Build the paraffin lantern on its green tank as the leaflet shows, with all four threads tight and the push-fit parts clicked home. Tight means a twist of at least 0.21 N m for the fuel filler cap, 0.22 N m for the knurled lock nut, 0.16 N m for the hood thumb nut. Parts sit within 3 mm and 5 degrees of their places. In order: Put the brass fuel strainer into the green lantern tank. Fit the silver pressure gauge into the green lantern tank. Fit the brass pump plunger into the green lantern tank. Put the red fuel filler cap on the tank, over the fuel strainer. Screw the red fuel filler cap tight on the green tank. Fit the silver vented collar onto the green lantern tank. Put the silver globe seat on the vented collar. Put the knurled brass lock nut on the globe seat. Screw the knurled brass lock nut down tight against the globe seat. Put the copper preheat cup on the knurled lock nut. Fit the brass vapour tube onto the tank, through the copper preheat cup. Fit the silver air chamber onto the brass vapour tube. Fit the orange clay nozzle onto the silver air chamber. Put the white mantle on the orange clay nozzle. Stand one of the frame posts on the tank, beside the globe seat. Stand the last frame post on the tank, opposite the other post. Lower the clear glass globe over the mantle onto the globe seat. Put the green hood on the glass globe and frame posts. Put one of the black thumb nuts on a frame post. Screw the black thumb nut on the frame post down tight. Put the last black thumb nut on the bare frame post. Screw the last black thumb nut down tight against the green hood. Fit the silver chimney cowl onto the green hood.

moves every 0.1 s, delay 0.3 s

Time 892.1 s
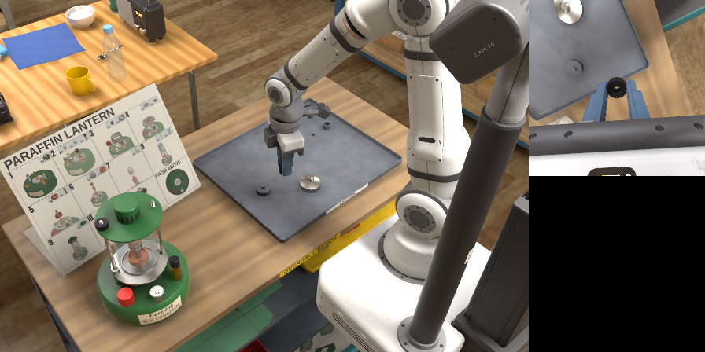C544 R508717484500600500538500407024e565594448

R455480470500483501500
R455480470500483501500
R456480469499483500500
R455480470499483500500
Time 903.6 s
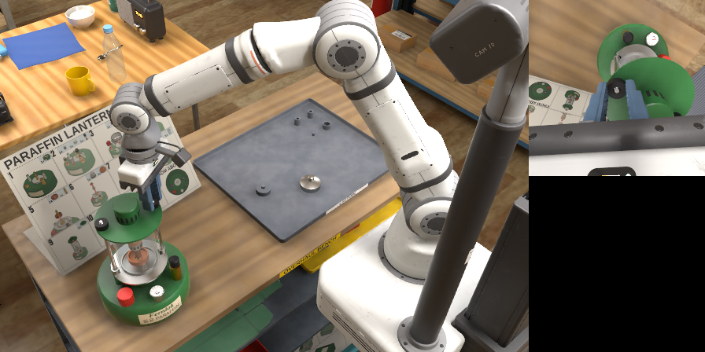C544 R447699441499600500446500416022e534605437

R500500501501557500500
R500500501501557499500
R500500501501557499500
R500500501501557500500
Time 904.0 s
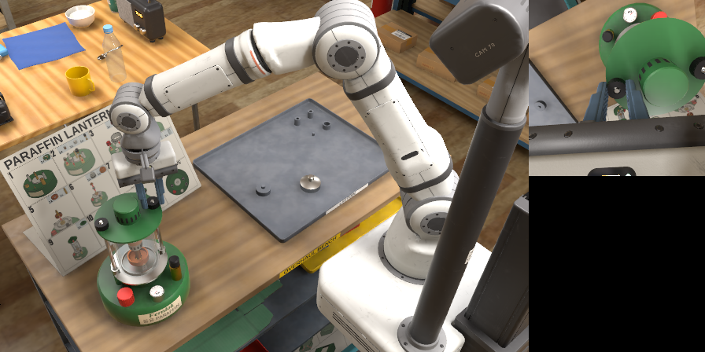C544 R447699441500600500400500494022e533606437

R501500501500557500500
R501500501500558500500
R500500501501558499500
R501500501501553499510
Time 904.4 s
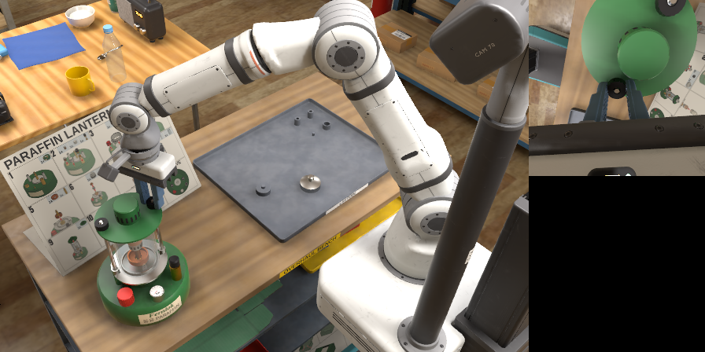C544 R447699441500600500421500561022e533606438

R501500500501534500508
R501500500500513500500
hold
hold
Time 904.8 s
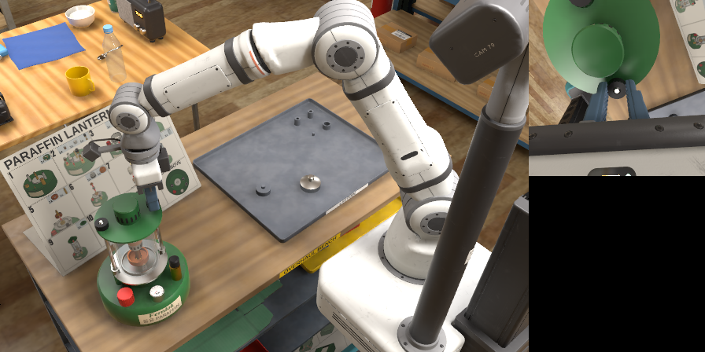C544 R447699441499600500481500598022e533606437

R500499500
R500499500500496500500
R500499500500477500500
R500499500500457500500
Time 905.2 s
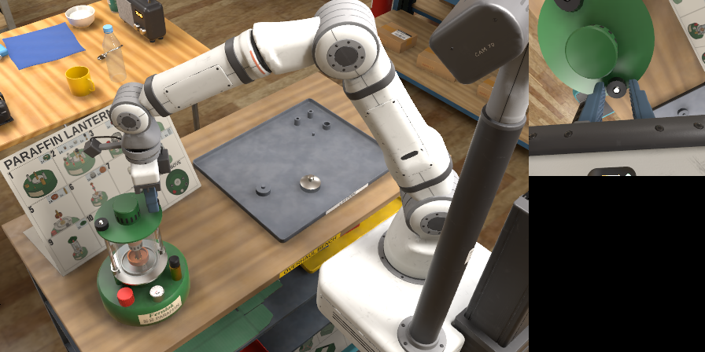C544 R447699442500600500481500598030e533606438

R500499500500445500500
R500500500500443500500
R500500500500443500500
R500500500499443500500
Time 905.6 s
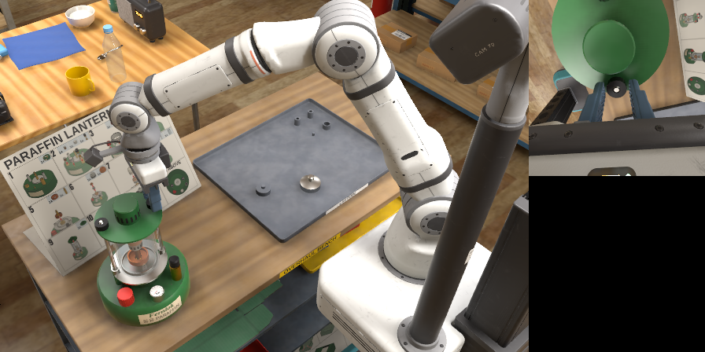C544 R447699442500600500435500576030e533606437

R500499500499443500500
R500499500500443500500
R500500500500443500500
R501500500499443500500
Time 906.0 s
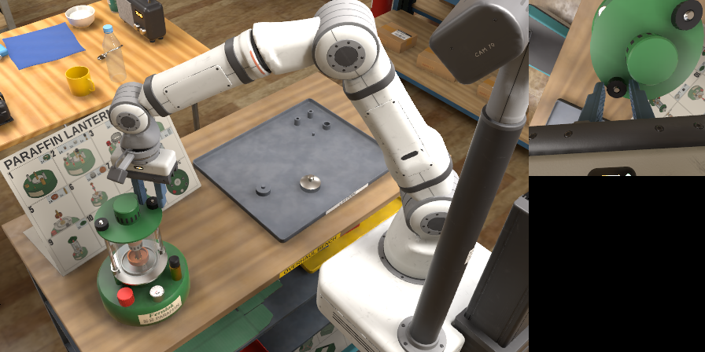C544 R447699442500600500400500493030e533606438

R500500500499443500500
R500500500500442500500
R500500500500442500500
R500500500500443500500
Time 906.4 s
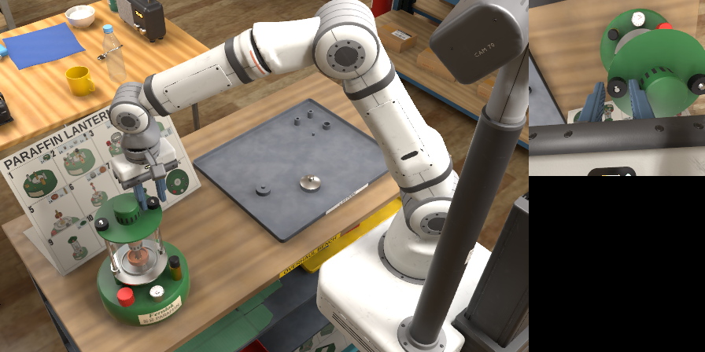C544 R447699442500600500438500422030e533605438

R500499500500443500500
R500499500500443500500
R500500500499443500500
R501500500499443500500
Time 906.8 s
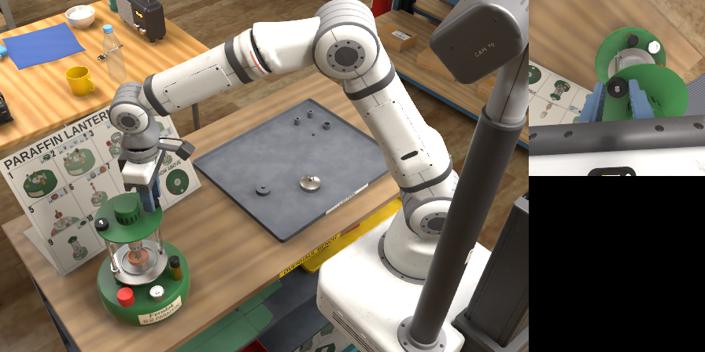C544 R447699442500600500516500401030e533606437

R500500500500443500500
R500500500500443500500
R500500500500443500500
R500500500500443500500
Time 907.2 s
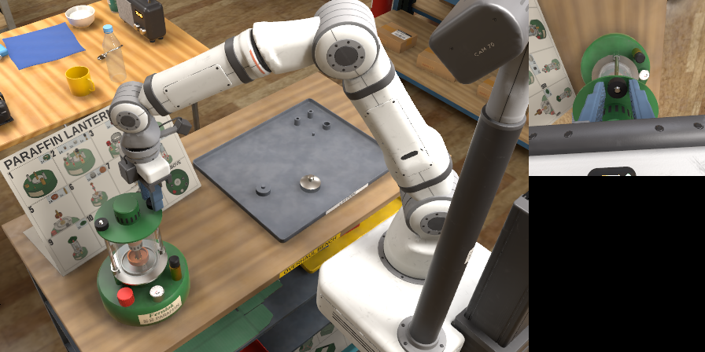C544 R447699442500600500583500445030e533606437

R500499500499443500500
R500500500499443500500
R500500500500443500500
R501500500500442501500
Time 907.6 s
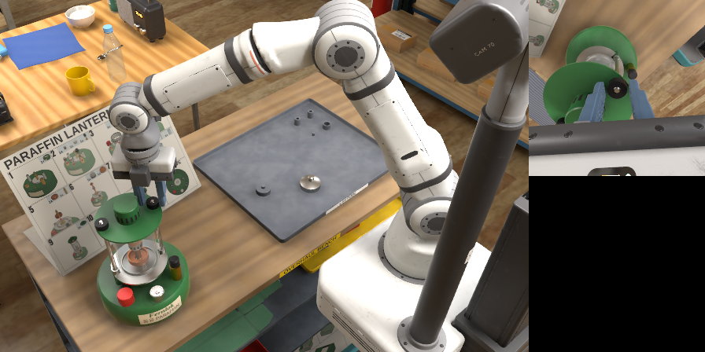C544 R447699442500600500599500514030e533606437

R501499499499442500500
R500500500499447500500
R499500500500466500500
R500500500
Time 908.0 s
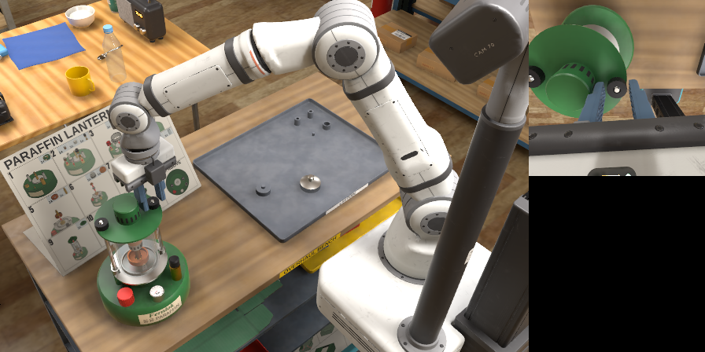C544 R447699441500600500556500583030e533606437

R501499500500498500500
R500500500500500500470
R500500500
R500500500
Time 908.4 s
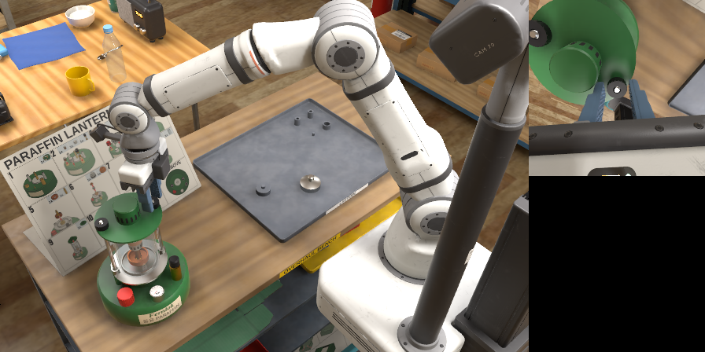C544 R447699441500600500529500596030e533606437

hold
hold
hold
R500500500500523500500
R500500500500546500500
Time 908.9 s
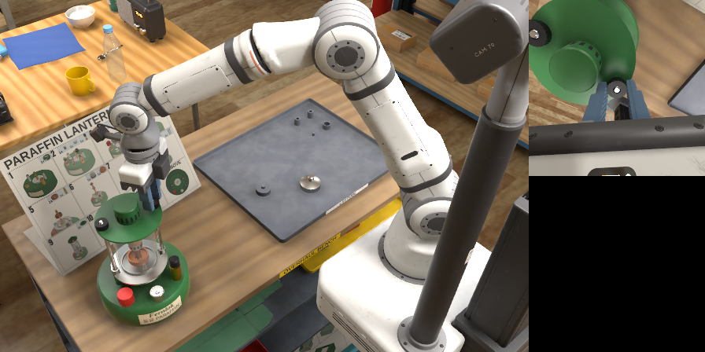C544 R447699442500600500529500596024e533606437

R500500500500556500500
R500500500501557500500
R500500500501557500500
R500500500501557500500
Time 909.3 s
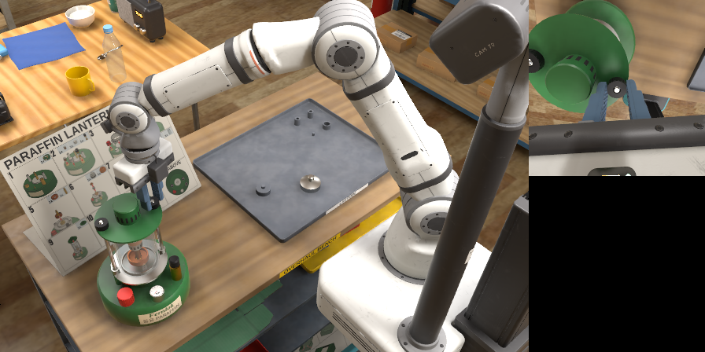C544 R447699442500600500573500568024e533606437

R500500500500557500500
R500500500500557500500
R500500500501557500500
R500500500501557500500
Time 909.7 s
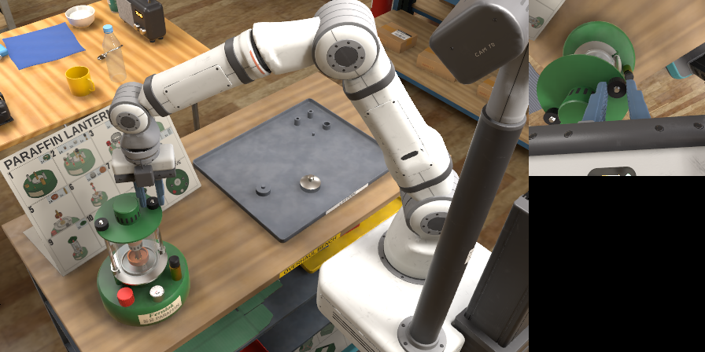C544 R447699442500600500600500493024e533606437

R500500500500557500500
R500500500500558500500
R500500500500558500500
R500500500500557500500
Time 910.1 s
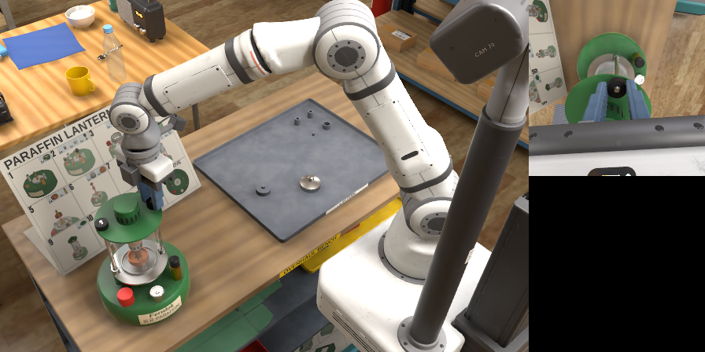C544 R447699442500600500562500422024e533606437

R500500500500557500500
R500500500500557499500
R500500500501557499500
R500500500501557500500
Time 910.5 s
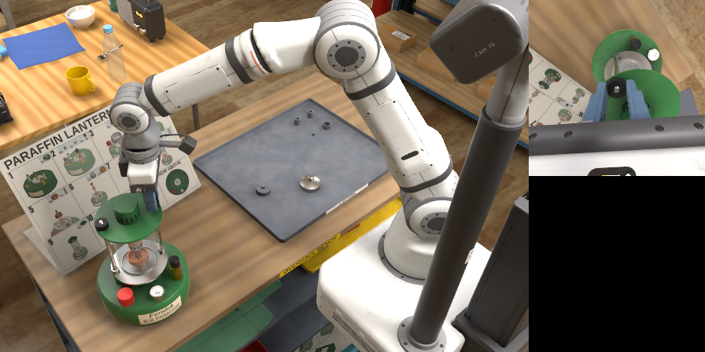C544 R447699441500600500484500401024e533605437

R500500501501557500500
R500500501501557500500
R500500500501557500500
R500500500501557500500
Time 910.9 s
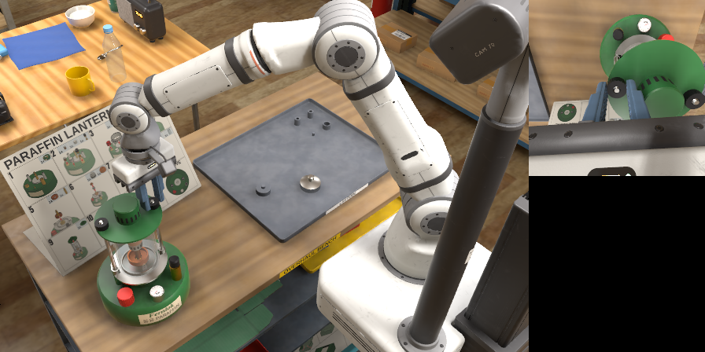C544 R447699441500600500411500454024e533606437

R500500500500557499500
R500500500500557500500
R501500500500558500500
R500500500500558499500
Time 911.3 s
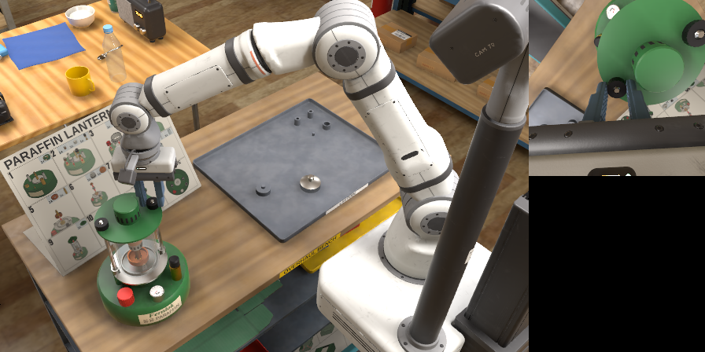C544 R447699441500600500403500524024e533606437

R500500500500557499500
R501500500501553499510
R501500500500534500506
R500500500500513500500
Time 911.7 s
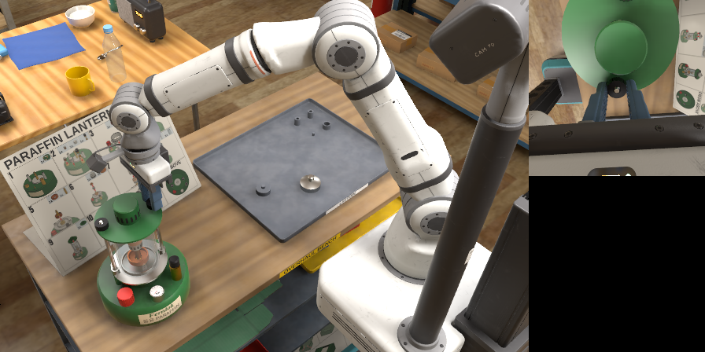C544 R447699441500600500452500588024e533606437

hold
R500499500500496500500
R500499500500478500500
R500499500500458500500
